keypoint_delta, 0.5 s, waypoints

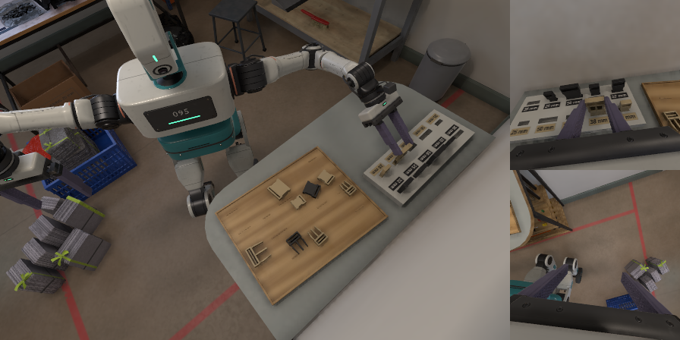R -589 601 289, 0 100 0, -97 0 -23, 128. L 386 740 478, 52 60 -61, -77 1 -64, 45. Base. Camera 833, -9 87 49, 99 11 0

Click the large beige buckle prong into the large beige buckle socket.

L499519501508500505493500493 B500500500
